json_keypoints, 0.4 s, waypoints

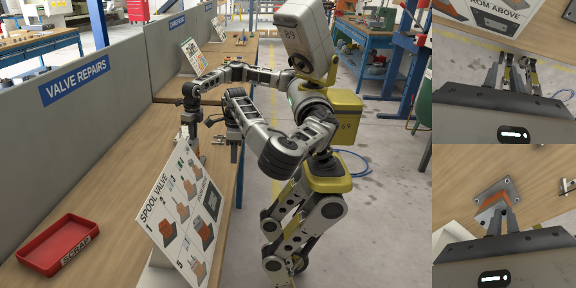R 500 -75 139, 1 0 -100, -36 -93 0, 12. L 311 215 217, 0 0 -100, 0 -100 0, 26. Base. Camera 287 1079 742, 9 -87 -48, -100 -9 -1
{"right": {"points": [499.4, -75.2, 258.7, 505.9, -60.5, 138.7, 494.2, -90.5, 138.7]}, "left": {"points": [311.2, 215.4, 336.6, 311.4, 192.5, 216.6, 311.6, 238.2, 216.6]}, "base": [0.0, 0.0, 0.000]}

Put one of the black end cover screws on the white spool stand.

{"right": {"points": [500.3, -74.5, 258.5, 504.1, -65.9, 138.4, 496.7, -84.8, 138.5]}, "left": {"points": [311.5, 215.7, 336.5, 311.7, 193.0, 216.5, 311.5, 238.6, 216.6]}}
